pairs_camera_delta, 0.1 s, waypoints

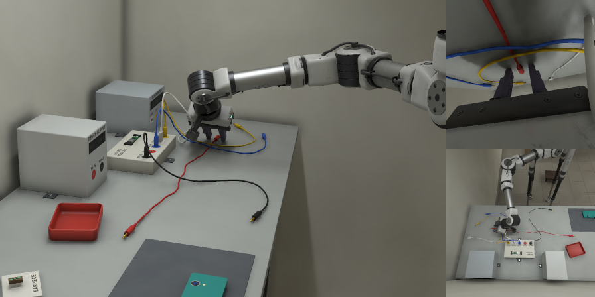R -19 -36 1566, 14 49 86, -96 -15 24, 30. Camera 524, 6 -94 -34

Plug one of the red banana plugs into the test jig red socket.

position x=+0 y=-1 z=+0 rotation rx=-0.1 ry=+0.0 rz=+0.3 grip=-30
